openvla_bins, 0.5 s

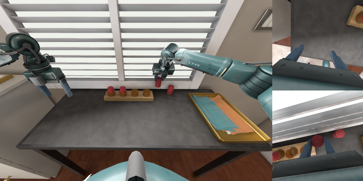R 149 -76 587, 0 43 90, 100 0 0, 38. L -357 15 419, 1 78 62, 100 0 -1, 90. Base. Head 0 38. Camera 435, 0 -79 -62

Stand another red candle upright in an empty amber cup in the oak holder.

82 132 113 128 118 120 80 128 128 128 128 128 128 210 128 128 128 128 128
